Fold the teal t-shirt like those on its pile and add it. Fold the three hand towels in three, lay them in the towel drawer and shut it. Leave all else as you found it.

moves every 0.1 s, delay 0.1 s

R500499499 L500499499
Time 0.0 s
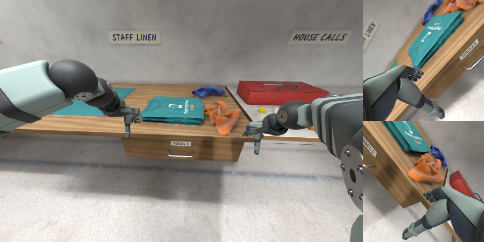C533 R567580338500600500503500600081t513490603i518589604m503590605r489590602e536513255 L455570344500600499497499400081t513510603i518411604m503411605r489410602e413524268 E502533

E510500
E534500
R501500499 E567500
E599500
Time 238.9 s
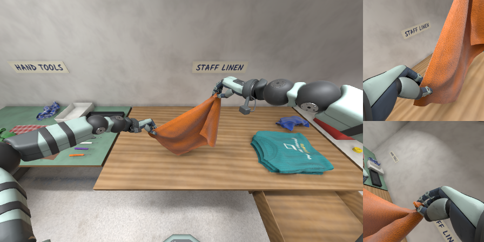C542 R537565359466583545452444567000t515539602i522548605m503548605r490544602e611544267 L465619360548588499470515406000t513468605i518454606m503457606r489462603e395559281 E500542

R507520510498503498500 L487489509507493508500
R506521510498503498500 L489487509507492508500
R505522510498504498500 L490487508507493507500
R504522510498504499500 L490487508507493507500
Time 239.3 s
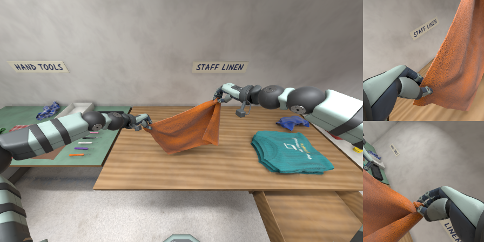C542 R540573364470585543453447571000t515539602i522548605m503548605r490544602e611545270 L460614364538592511478521405000t513468605i518455606m503457606r489462603e395556280 E500542

R504523511497503498500 L490487509507493508500
R504522511497503498500e494507513 L491487509507493508500
R503523510498503498500 L492487509507492508500
R502524510498503498500 L493486509507492508500
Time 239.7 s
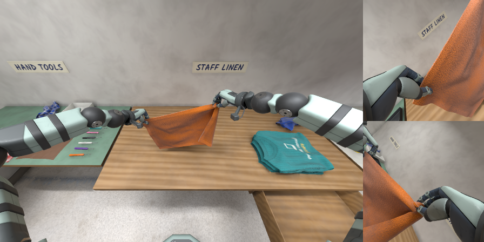C542 R542583369474587541455451575000t515539602i522548605m503548605r490544602e609547274 L456609369525594524484528405000t513468605i518455606m503457606r489462603e397553280 E500542

R502523510498504498500 L493486509507493508500
R502524510497504498500 L493486509507493508500
R502524511497503498500 L493486508507493507500
R502522510498503498500 L493487508507493507500
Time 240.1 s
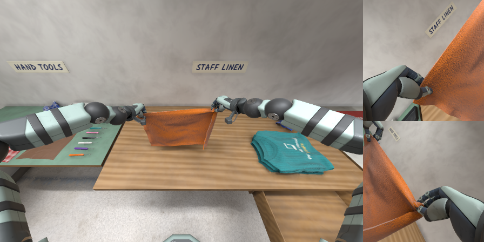C542 R543594374479590539458455579000t515539602i522548605m503548605r490544602e606550279 L452603374511593536491537407000t513468605i518455606m503457606r489462603e400549281 E500542

R501513505 L495491505
R501504501 L497496501502498502500
Rm501492496
hold
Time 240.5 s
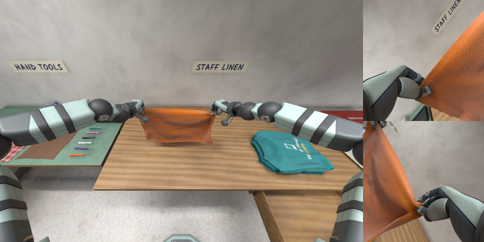C542 R543600377481591538459458581000t515539602i522548605m503549605r490544602e603551282 L450600376502591542494542409000t513467605i518455606m503457606r489462603e402546282 E500542

R501499498
hold
hold
hold
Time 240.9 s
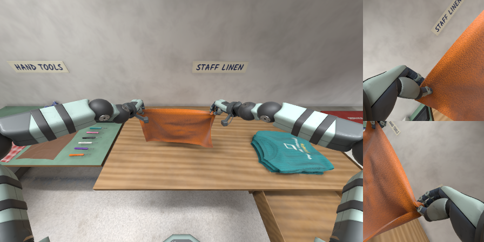C542 R543600377481591538459458581000t515539602i523548605m504549605r490544602e603551282 L450600377502591542494542410000t513467605i518455606m503457606r489462603e403546282 E500542

hold
hold
hold
hold
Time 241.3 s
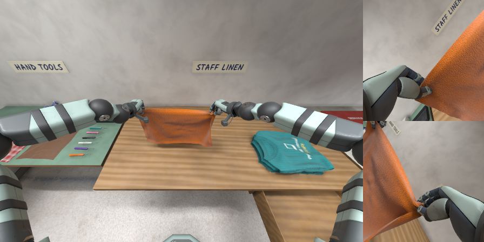C542 R543600377481591538459458581000t515539602i523548605m504549605r490544602e603551282 L450600377502591542494542410000t513467605i518455606m503457606r489462603e403546282 E500542

hold
hold
hold
hold
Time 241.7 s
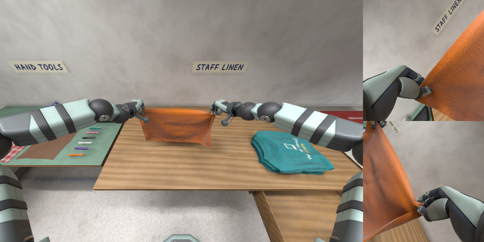C542 R543600377481591538459458581000t515539602i523548605m504549605r490544602e603551282 L450600377502591542494542410000t513467605i518455606m503457606r489462603e403546282 E500542

hold
hold
hold
hold
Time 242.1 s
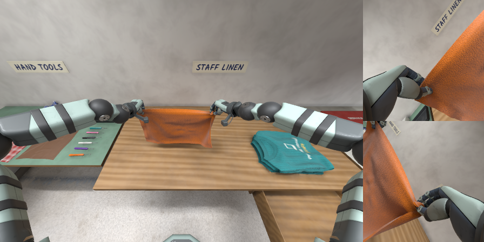C542 R543600377481591538459458581000t515539602i523548605m504549605r490544602e603551282 L450600377502591542494542410000t513467605i518455606m503457606r489462603e403546282 E500542

hold
hold
hold
hold
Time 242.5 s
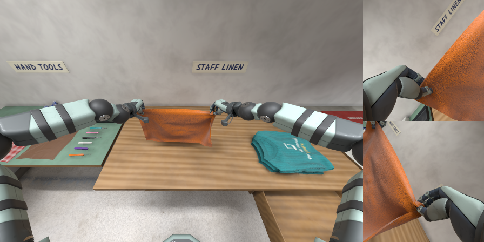C542 R543600377481591538459458581000t515539602i523548605m504549605r490544602e603551282 L450600377502591542494542410000t513467605i518455606m503457606r489462603e403546282 E500542

hold
hold
hold
hold
